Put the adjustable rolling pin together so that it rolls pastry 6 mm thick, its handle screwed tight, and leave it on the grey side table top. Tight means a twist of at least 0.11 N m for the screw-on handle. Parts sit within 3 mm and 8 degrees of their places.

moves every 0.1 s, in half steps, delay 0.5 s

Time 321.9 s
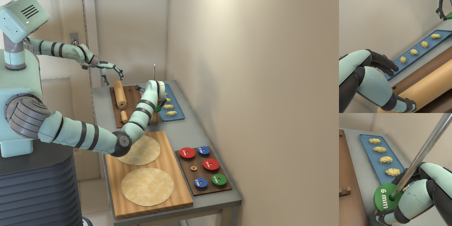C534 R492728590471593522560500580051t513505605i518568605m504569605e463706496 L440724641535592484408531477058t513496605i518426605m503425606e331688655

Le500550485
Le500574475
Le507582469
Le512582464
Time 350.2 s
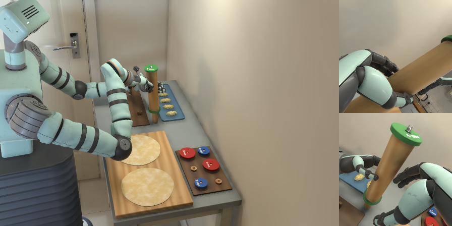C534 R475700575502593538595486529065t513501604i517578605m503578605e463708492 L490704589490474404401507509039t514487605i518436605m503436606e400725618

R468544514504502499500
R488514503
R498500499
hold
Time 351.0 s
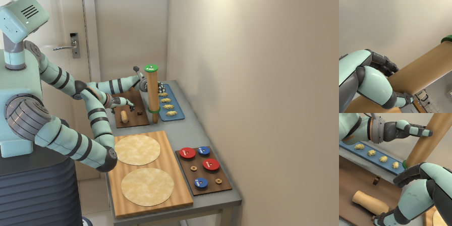C534 R456729584507590543596482521065t513501604i517578605m503578605e451722494 L490704589490474404401507509039t514487605i518436605m503436606e400725618

R503526512t500513500i500488500m500488500
R503526512498498499500t500503500i500499500m500499500
R501524512498498499500t500506500i500497500m500499500e508492506
R501522512t500502500i500497500m500496500e506492507
R502522510498500500500t500503500m500497500e503496505
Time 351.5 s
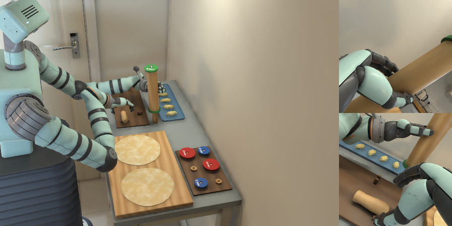C534 R456730585507590543596482522063t513502604i517577605m503577605e451722494 L490704589490474404401507509039t514487605i518436605m503436606e400725618

R502518508
R500516506t500502500i500498500m500499500
R500514506t500507499i500495499m500497499
Rt500501500i500498500m500499500
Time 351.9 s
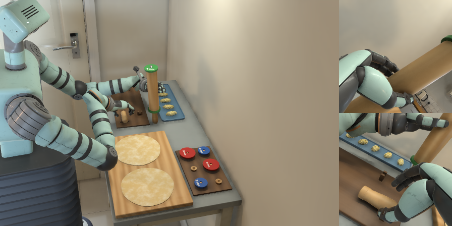C534 R457736588507591541596482523045t513512604i517569605m503570605e451721495 L490704589490474404401507509039t514487605i518436605m503436606e400725618

Rt500498500i501501500m500499500
R500498498
Ri500502500
Rt500502500i500497500m500497500
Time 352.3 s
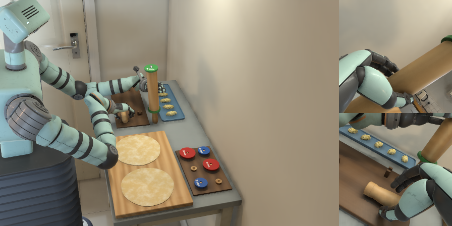C534 R457741590507591540596483523038t513515604i517564605m504566605e451721496 L490704589490474404401507509039t514487605i518436605m503436606e400725618

Rt500504500i500495500m500495500
Rm500495500
Rt500504500i500495500m500495500
Rt499503500i500495500m500495500
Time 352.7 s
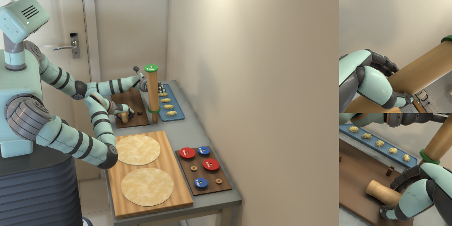C534 R457742591507591541596483523036t513516604i518563605m504565605e451721496 L490704589490474404401507509039t514487605i518436605m503436606e400725618

Rt499503500i500495500m500495500
Rt500499500i500499500m500495500
Rt500501500i500499500m500499500
Rt501506499i500496499m500499499
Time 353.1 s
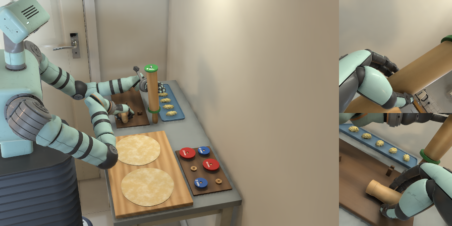C534 R457742591507591541596483523028t513519604i518559605m504560605e451721496 L490704589490474404401507509039t514487605i518436605m503436606e400725618

Rt501512497i499493498m500498498
Rt501515496i499491497m500496498
Rt501513497
Rt501513497i500491498m500495499
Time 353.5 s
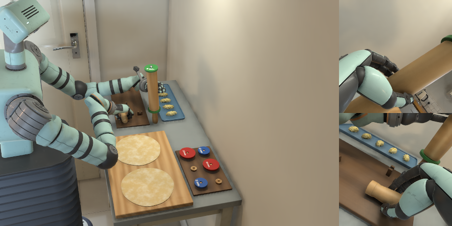C534 R457742591507591541596483523025t513519604i518556606m504555606e451721496 L490704589490474404401507509039t514487605i518436605m503436606e400725618

Rt501511498i500492498m500496499
Rt501508498i500493498m500497499
hold
hold
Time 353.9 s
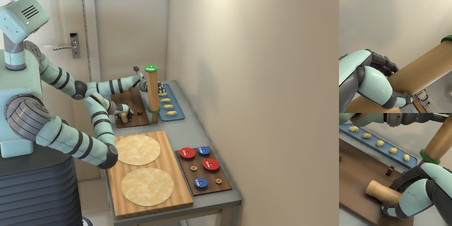C534 R457742591507591541596483523022t513522604i517555605m504556605e451721496 L490704589490474404401507509039t514487605i518436605m503436606e400725618

R500472498t501510498i500494499
R500448498500498498500
R498442499499496496500e507486513
R500444498497496495500e510482514
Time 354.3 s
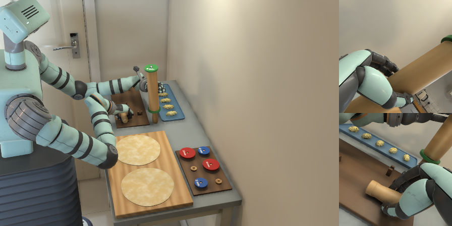C534 R457742591507591541596483523022t513521604i518555605m504555605e451721496 L490704589490474404401507509039t514487605i518436605m503436606e400725618

R501444496491492488500e514478515
R502446493487486481500e518474514
R502446493486484477500e523470511
R502448493484482475500
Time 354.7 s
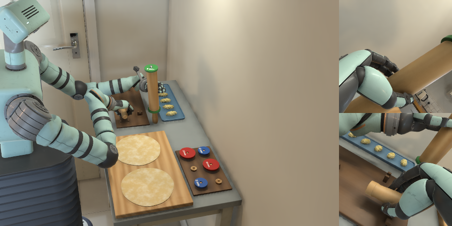C534 R458736591507591540595482524022t513521604i518555606m504555605e451720497 L490704589490474404401507509039t514487605i518436605m503436606e400725618

R504448493481480474500
R504448493481480474500
R502448493483480473500
R502448493483480473500e528454503
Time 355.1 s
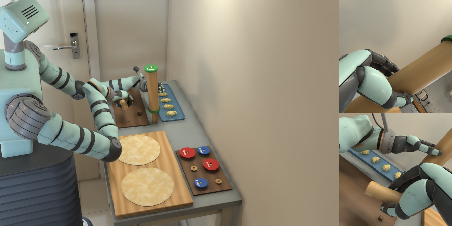C534 R458724590514593535591474533022t513521604i518555606m504555605e454716500 L490704589490474404401507509039t514487605i518436605m503436606e400725618

R504450491481480474500e529450501
R504450491481480474500e527450500
R502450491483480473500e524450498
R502448491483480473500
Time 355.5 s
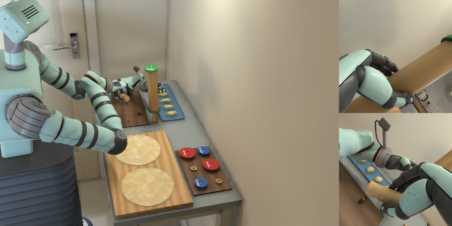C534 R460713588528593525578463550022t513521604i518555606m504555605e459708502 L490704589490474404401507509039t514487605i518436605m503436606e400725618

R502450491481480474500
R504450491483480473500
R504450491483480473500
R504450491481480474500
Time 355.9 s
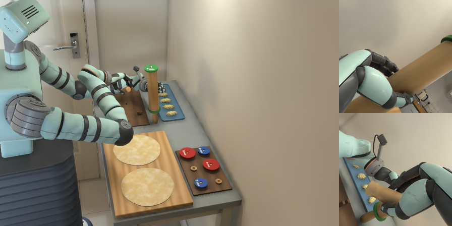C534 R461702586544588518561456566022t513521604i518555606m504555605e465698503 L490704589490474404401507509039t514487605i518436605m503436606e400725618

R504450491481480474500e517440487
R504450491483480473500e516440484
R502450491483480473500
R504450491483480473500
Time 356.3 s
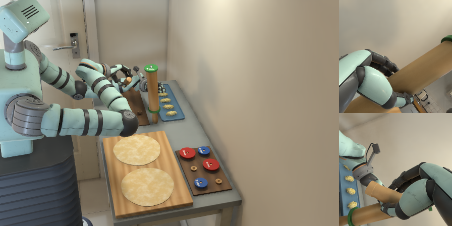C534 R462692585559579515540456580022t513521604i518555606m504555605e470688502 L490704589490474404401507509039t514487605i518436605m503436606e400725617

R504450491483480473500
R503452489481480474500
R503452489481482474500
R506450490483482473500
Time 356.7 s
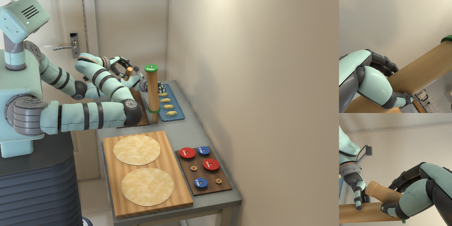C534 R464681583572568515518461591022t513521604i518555606m504555605e473675499 L490704589490474404401507509039t514487605i518436605m503436606e400725618

R506450490483480473500
R506454490484480475500i499493498
R510458491484482477500t501511497i499492497
R516462496487484481500t501509498i499493498m500498500
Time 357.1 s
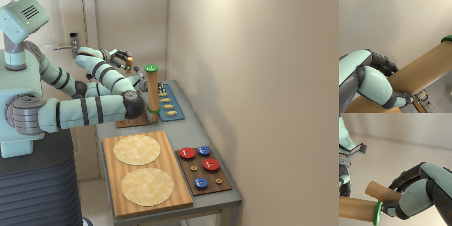C534 R465670581582554518497473596022t513521604i518555606m504555605e475664495 L490704589490474404401507509039t514487605i518436605m503436606e400725618

R527476501490490486500t501510498
R539490507494494491500t501511498i500492498m500497500
R546498511t501513497i500491497m500496499
R551502514t500509498i500493498m500497499
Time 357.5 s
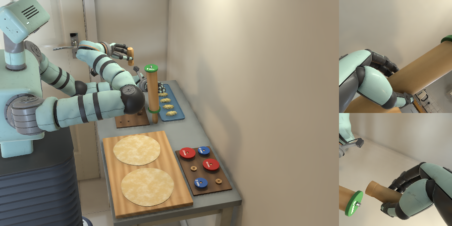C534 R467660580588540525478488597022t513521604i518555606m504555605e476655489 L490704589490474404401507509039t514487605i518436605m503436606e400725618

R551506516
R547506515t501510498i500492498
R529502507t501512497
Rt501513496i499491497m500496498
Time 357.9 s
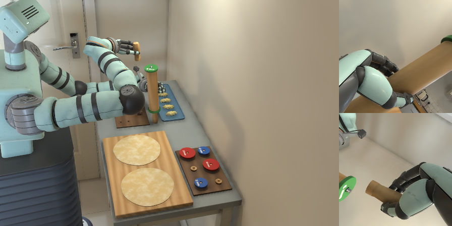C534 R474655581590533528471497596022t513521604i518555605m503555606e476652484 L490704589490474404401507509039t514487605i518436605m503436606e400725618

Rt501509498i499494498m500498499
hold
hold
hold
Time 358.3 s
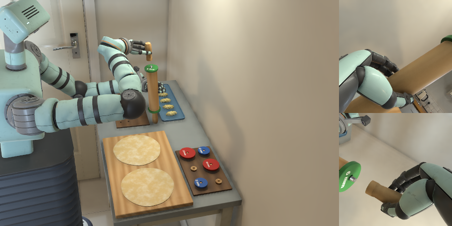C534 R485657584590533528471497596022t512521604i518555605m503555606e477656483 L490704589490474404401507509039t514487605i518436605m503436606e400725618

R498498500
hold
R498496500
hold
hold
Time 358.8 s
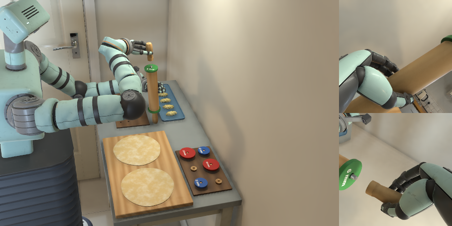C534 R485657584590533529471497596022t512521604i517555605m503555605e477656483 L490704589490474404401507509039t514487605i518436605m503436606e400725618

hold
R500508498502500501500
R502520500503500503500
R502522500503500503500
R502518500501500504500
R500512500
R500510498
